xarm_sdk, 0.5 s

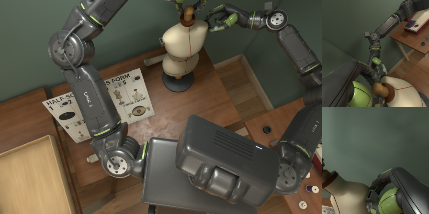R 547 -6 411, -46 81 -35, 87 50 1, 19, tips 16 28 124, 24 63 125, 7 62 125, -10 43 56, -22 42 51. L 499 78 542, 0 1 -100, -32 95 1, 29, tips 15 -24 124, 24 -69 126, 6 -68 125, -10 -42 56, -22 -42 51. Base. Camera 37 95 1109, 25 5 -97, 13 -99 -1
right.set_servo_cartesian([547.4, -6.2, 410.6, 179.0, -69.6, 120.7])
right.set_gripper_position(171)
right.move_thumb(15.7, 28.0, 124.3)
right.move_index(24.1, 62.6, 125.0)
right.move_middle(6.9, 62.0, 125.1)
right.move_ring(-9.7, 43.0, 55.9)
right.move_little(-22.0, 41.8, 51.2)
left.set_servo_cartesian([499.4, 77.6, 542.1, 179.4, 0.1, -161.1])
left.set_gripper_position(257)
left.move_thumb(14.7, -24.5, 124.4)
left.move_index(24.2, -68.6, 125.6)
left.move_middle(6.0, -68.5, 124.6)
left.move_ring(-10.3, -42.0, 56.1)
left.move_little(-22.1, -42.1, 51.2)
base.move(0.0, 0.0, 0.0)

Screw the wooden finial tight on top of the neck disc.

right.set_servo_cartesian([547.3, -6.0, 411.0, 179.1, -69.6, 120.6])
right.set_gripper_position(41)
right.move_thumb(17.0, 41.8, 120.4)
right.move_index(22.6, 58.0, 123.6)
right.move_middle(5.8, 53.6, 122.4)
right.move_ring(-9.8, 43.2, 55.7)
right.move_little(-21.3, 40.9, 52.0)
left.set_servo_cartesian([499.0, 76.6, 541.7, 180.0, 0.3, -97.1])
left.set_gripper_position(297)
left.move_thumb(14.9, -23.0, 124.4)
left.move_index(24.4, -71.3, 125.6)
left.move_middle(6.0, -70.5, 125.5)
left.move_ring(-10.3, -40.4, 62.0)
left.move_little(-22.0, -40.8, 54.9)
